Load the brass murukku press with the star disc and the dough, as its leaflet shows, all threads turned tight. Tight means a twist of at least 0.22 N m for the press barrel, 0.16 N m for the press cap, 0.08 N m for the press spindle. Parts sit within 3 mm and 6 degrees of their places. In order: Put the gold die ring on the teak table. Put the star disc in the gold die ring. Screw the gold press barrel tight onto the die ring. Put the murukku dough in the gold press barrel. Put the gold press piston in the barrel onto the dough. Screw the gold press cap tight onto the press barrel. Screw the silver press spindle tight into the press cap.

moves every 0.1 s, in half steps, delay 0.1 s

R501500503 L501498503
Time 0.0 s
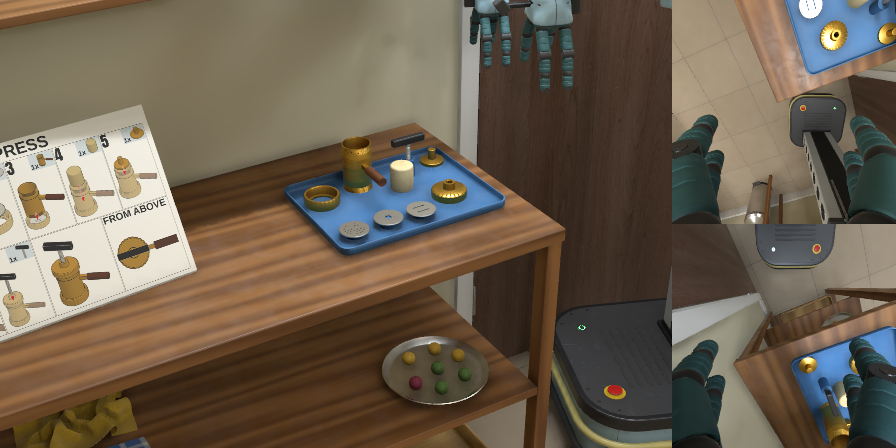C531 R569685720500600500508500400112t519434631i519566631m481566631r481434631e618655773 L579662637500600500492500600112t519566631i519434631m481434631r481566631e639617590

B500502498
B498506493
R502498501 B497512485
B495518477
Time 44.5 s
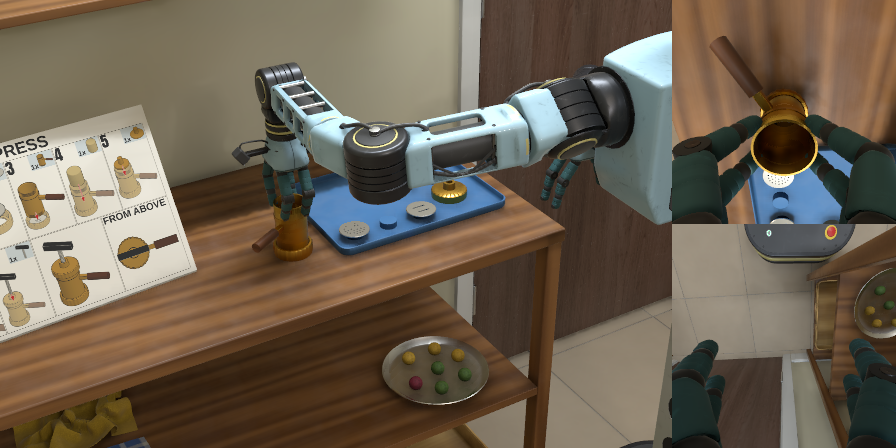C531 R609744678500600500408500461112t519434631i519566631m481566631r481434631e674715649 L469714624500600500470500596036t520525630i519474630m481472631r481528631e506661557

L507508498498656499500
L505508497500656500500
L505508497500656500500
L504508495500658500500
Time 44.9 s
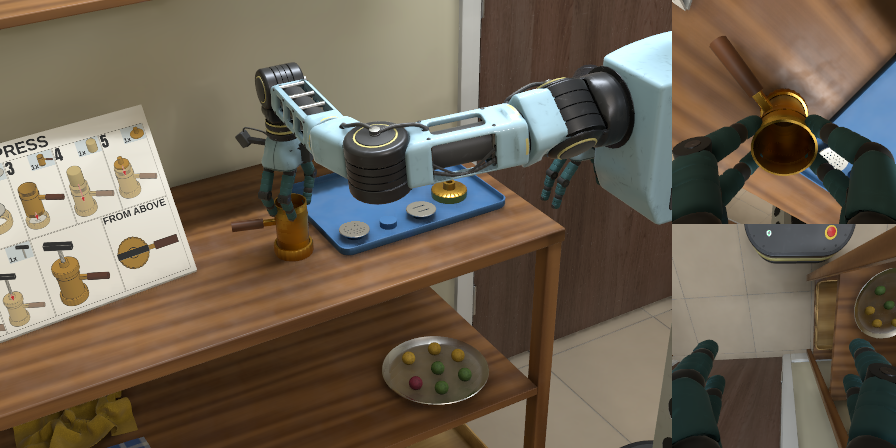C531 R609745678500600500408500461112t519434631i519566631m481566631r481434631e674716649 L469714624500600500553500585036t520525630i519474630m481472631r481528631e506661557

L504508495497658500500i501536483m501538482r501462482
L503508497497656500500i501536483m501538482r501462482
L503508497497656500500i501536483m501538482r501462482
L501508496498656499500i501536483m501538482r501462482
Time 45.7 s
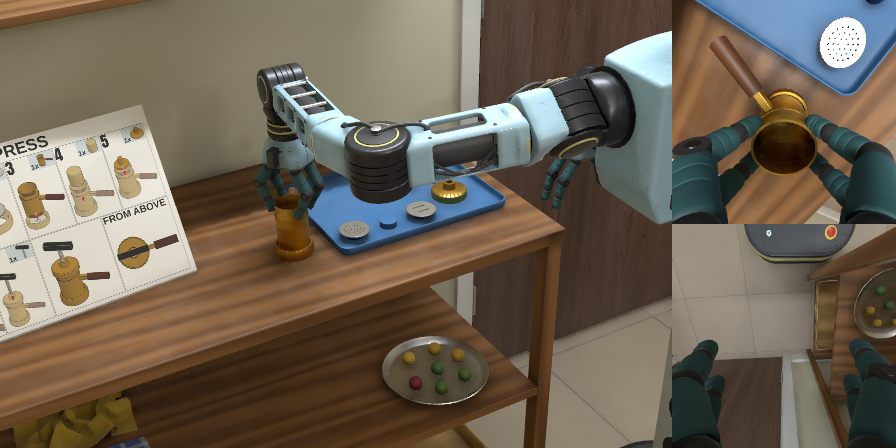C531 R609744678500600500408500461112t519434631i519566631m481566631r481434631e674715649 L470714624500600500578500438036t520526630i519473630m481472631r481528631e506661557

L500490497500482500500t500503500i500497500m500497500r500503500
L501494498500420500500t500504500i500496500m500495500r500505500
L503494500500378500500t499508501i500492500m500493500r500507500
L504498498500358500500t499508501m500495500r500507500
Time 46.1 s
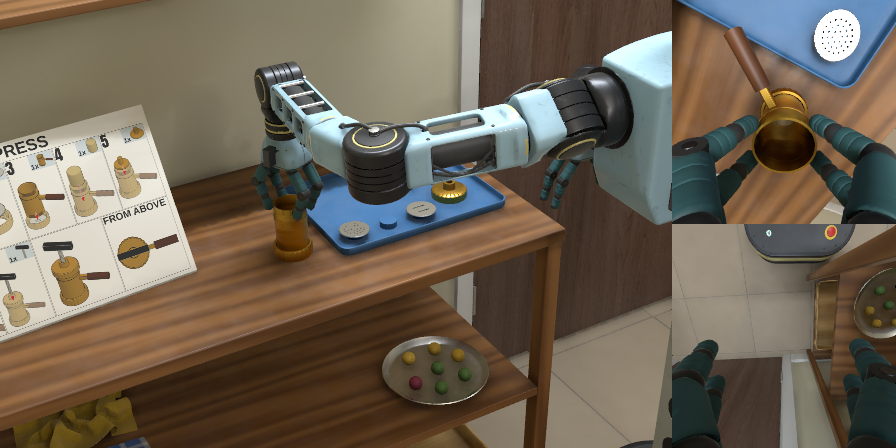C531 R609744678500600500408500461112t519434631i519566631m481566631r481434631e674716649 L469713624500600500584500446044t520530630i519469631m481468631r481532631e506661557

L504498498499352502500t499505501i500495500r500503500
L501498498500350503500i500498500
L503498500500350503500
L503498500502350501500
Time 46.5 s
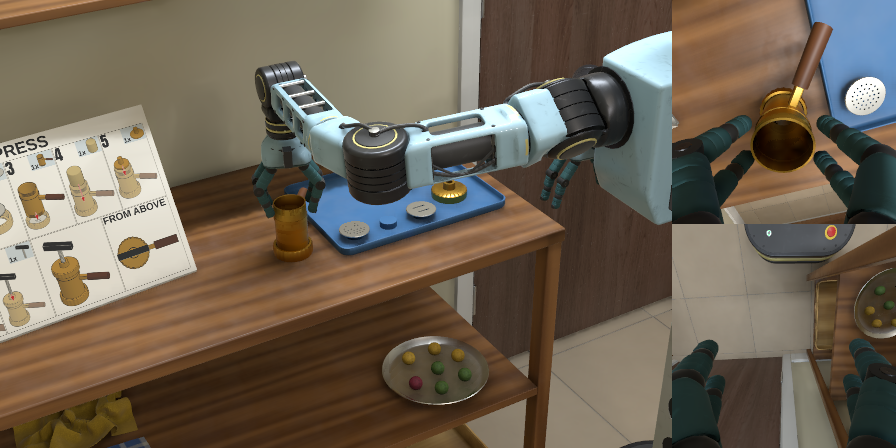C531 R609744678500600500408500461112t519434631i519566631m481566631r481434631e674716649 L469713624500600499597500523056t519536631i519464631m481464631r481537631e506661557

L504498498502350501500
L503498497500350500500
L503500497500350500500
L503500500500350500500
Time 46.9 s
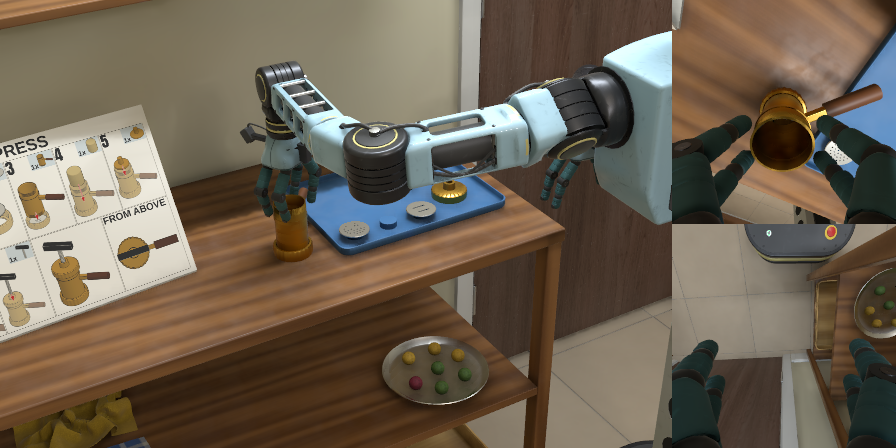C531 R609744678500600500408500461112t519434631i519566631m481566631r481434631e675716649 L469713624500600500549500587056t519536631i519464631m481464631r481537631e506661557

L503498500500350500500
L503498500499354502500
L503498497499384502500
L504498498502418501500t500494500i500506500m500506500r500494500
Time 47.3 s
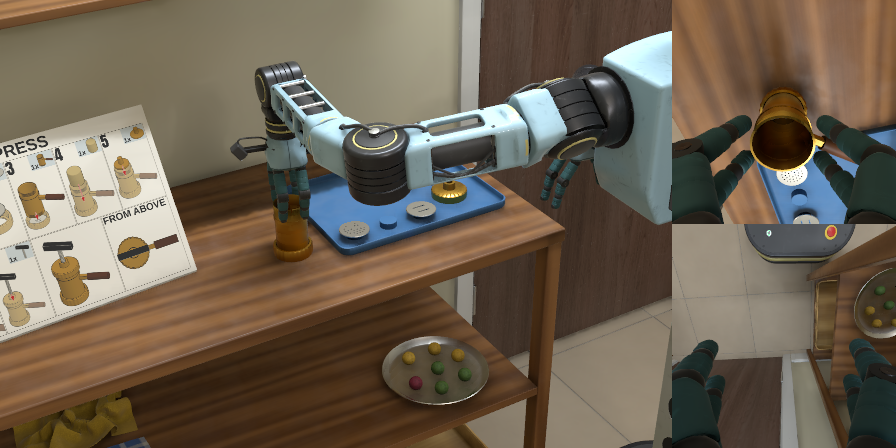C531 R609744678500600500408500461112t519434631i519566631m481566631r481434631e675716649 L469713624500600499470501595056t519536631i519464631m481464631r481537631e506661557

L503498500502448501500t500488500i500512500m500512500r500488500
L503498500500468500500t500488500i500512500m500512500r500488500
L501498498500482500500t500497499i500505499m500505499r500495499
Lt500489497i500519495m500518495r500484496
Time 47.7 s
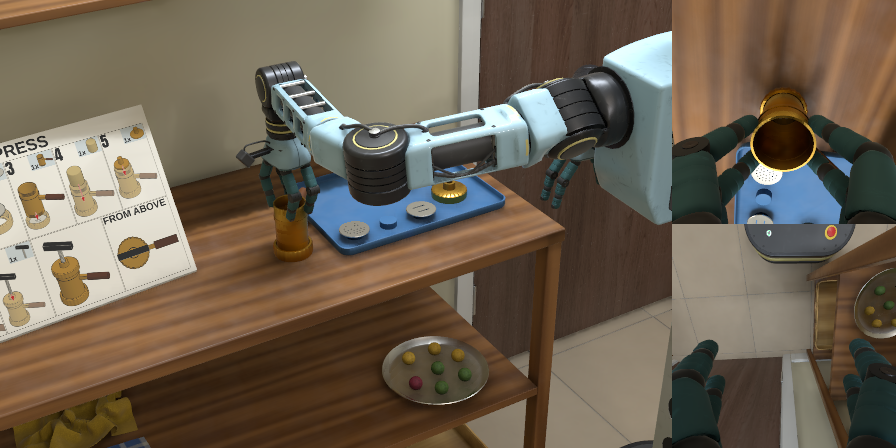C531 R609744678500600500408500461112t519434631i519566631m481566631r481434631e675716649 L469713624500600500443500582042t519529632i519470631m481471632r481528631e506661557

Lt499482494i500530490m500528490r500474491
Lt499480493i500532488m500531488r500471489
Lt499478492i500535485m500533486r500468486
Lt500476491i500538483m500536483r500465484
L503498500500502500500
L503510500500512500500
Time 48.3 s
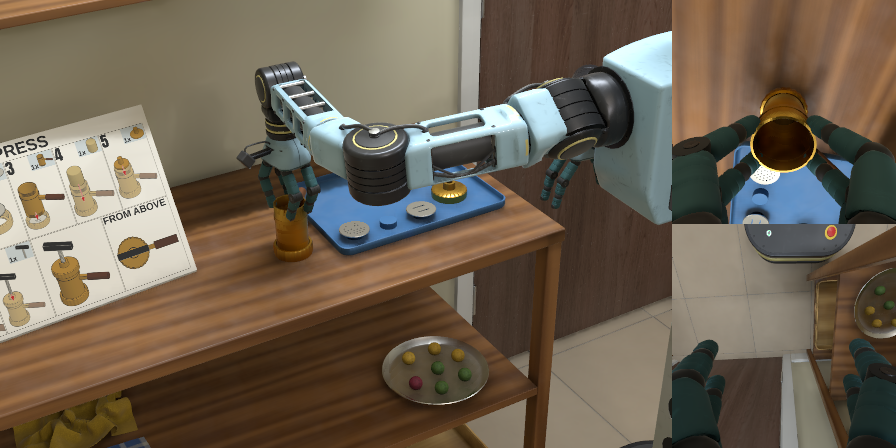C531 R609744678500600500408500461112t519434631i519566631m481566631r481434631e675716649 L469713624500600500441501581038t519527630i519472631m481473631r481526630e506661557

L503524500500528500500
L504526498500562500500
L503524500500594500500
L501524498500620500500
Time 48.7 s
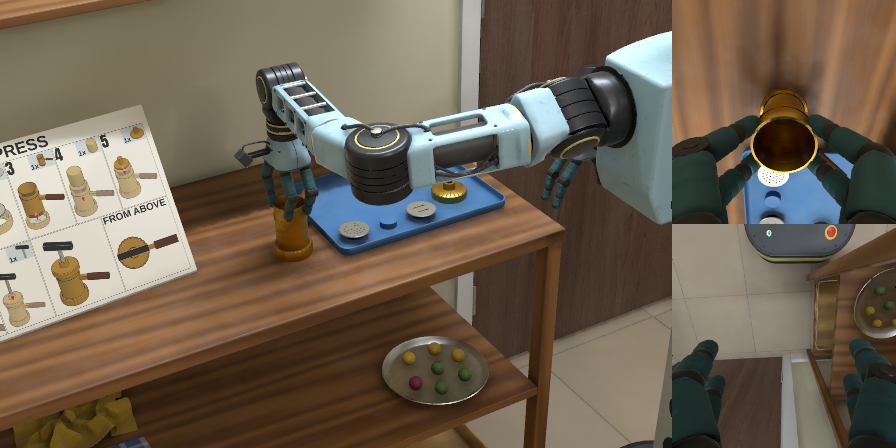C531 R609744678500600500408500461112t519434631i519566631m481566631r481434631e674715649 L470714624500600500458500591038t520527630i519472630m481474630r481526630e506662557

L501524498498632499500
L500522500498636499500
L502522501498636499500
L502522501498636499500
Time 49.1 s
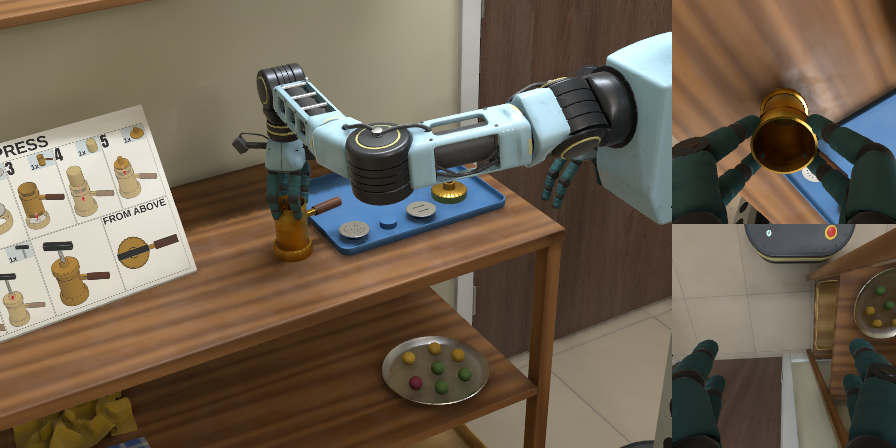C531 R609744678500600500408500461112t519434631i519566631m481566631r481434631e674715649 L470714624499600500526500596038t520526630i519472630m481474630r481526630e506662557

L502522501498638499500
L502522501498638499500
L502522501498634499500
L502522501498616499500
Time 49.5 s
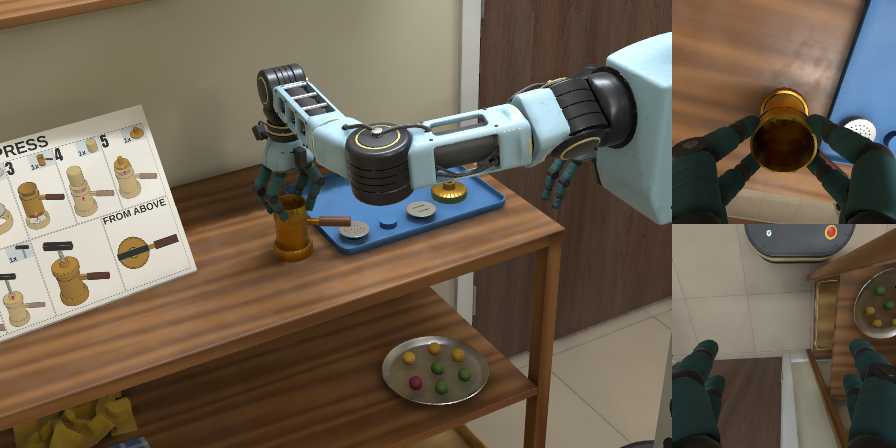C531 R609744678500600500408500461112t519434631i519566631m481566631r481434631e674715649 L470714624499600500585501553038t520526630i519472630m481474630r481526630e506661557

L502522501498590499500
L502522501498558499500
hold
hold
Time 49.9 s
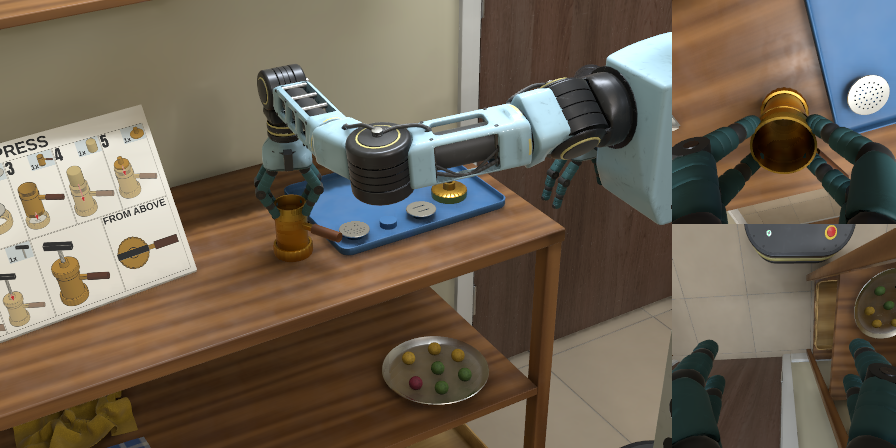C531 R609744678500600500408500461112t519434631i519566631m481566631r481434631e674715649 L469714623499600500600501509038t520526629i519472630m481474630r481526630e506661557

hold
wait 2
L503510503
L503502503t499483495i500529490m500528490r500473490
L502498501t499494499i500510498m500510498r500490498
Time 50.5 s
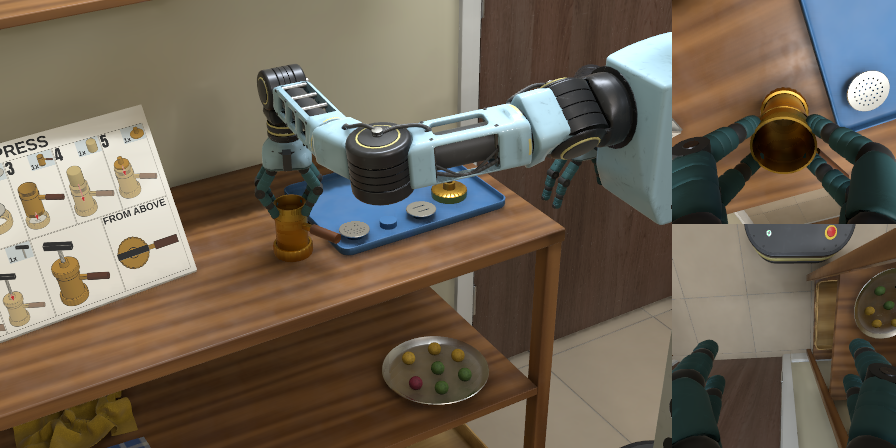C531 R609744678500600500408500461112t519434631i519566631m481566631r481434631e674715649 L469714624499600500600501506038t520526629i519472630m481474630r481526630e506661557

L503496500t500501500i500499500m500499500r500501500
L504494501t500503500i500497500m500497500r500503500
L504488501t500504500i500495500m500495500r500504500
L504462501t499507500i500493500m500493500r500508500e496492507
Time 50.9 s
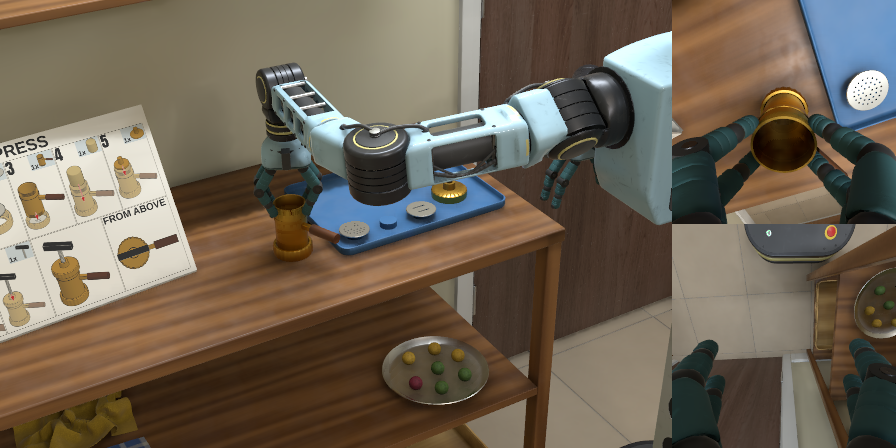C531 R609744678500600500408500461112t519434631i519566631m481566631r481434631e674716649 L469714624500600500600501506043t521529630i519470631m481471630r481529631e506661557

L510434506t499507501m500492500r500508500e497492510
L531416526t499505501i500497500m500495500r500506500e495500525
L557418550500502500500t499496501i500505500m500503501r500497500
L584452578t499492499i500511499m500512499r500488499
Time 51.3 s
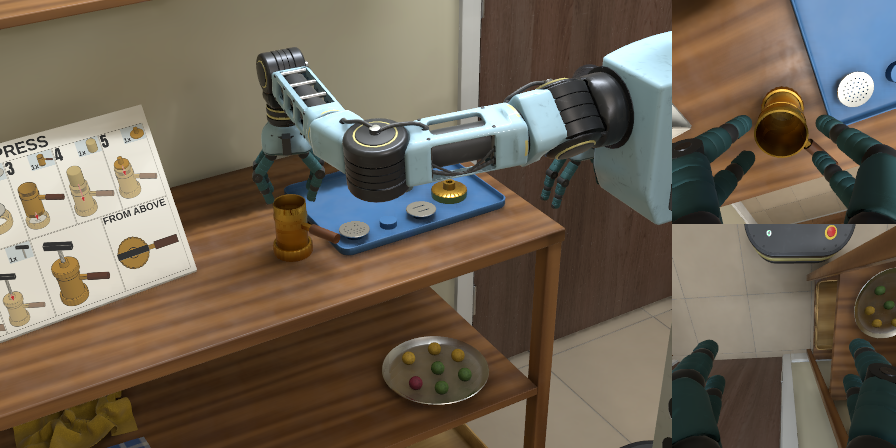C531 R609744678500600500408500461112t519434631i519566631m481566631r481434631e675716649 L471706625499600500600501505056t520536631i519464631m481464630r481536631e506660558

L603490599498502499500t499496500i500504500m500505500r500495500
L612520609t500494499i500509499m500509499r500491499
L617536613501504498500t500501501i500499501m500498501r500502501
L619542613m500498501r500502501
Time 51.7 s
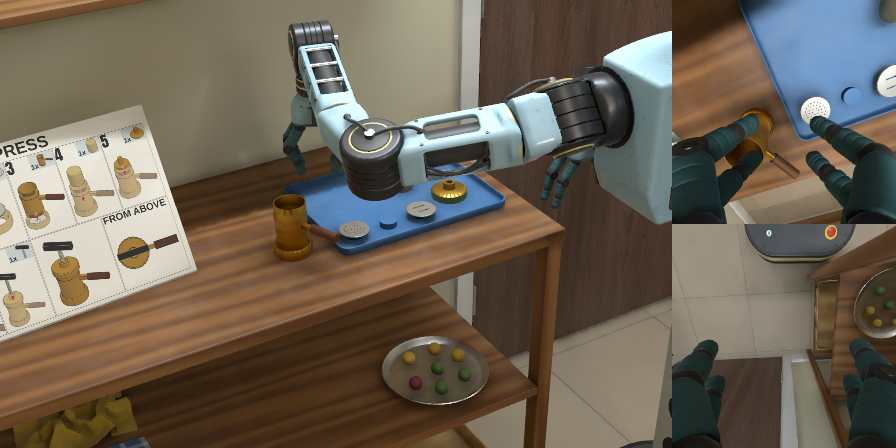C531 R609744678500600500408500461112t519434631i519566631m481566631r481434631e675715649 L485701639500600499600500504042t519530630i519471630m481471630r481529630e505665568

L621544614e517534598
L622546613i500498500e523528600
L618546612502502501500
L608542601502504501500
